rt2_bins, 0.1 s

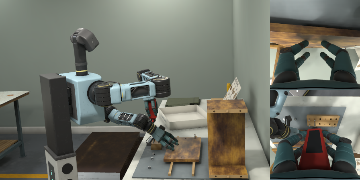R 437 -43 214, 13 -12 -98, 62 79 -1, 35, tips 19 -27 129, 19 24 129, -19 25 130, -19 -25 130. L 461 -209 66, 66 -42 -62, 54 84 0, 31, tips 18 23 131, 19 -24 131, -19 -22 131, -19 22 131. Base. Camera -614 -1853 770, 45 87 -20, 88 -47 -6

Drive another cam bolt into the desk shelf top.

0 128 128 128 128 128 128 210 128 128 128 128 128 128 128 128 128 128 128 128 128 128 128 128 128 128 174 128 128 128 128 128 128 128 128 128 128 128 128 128 128 128
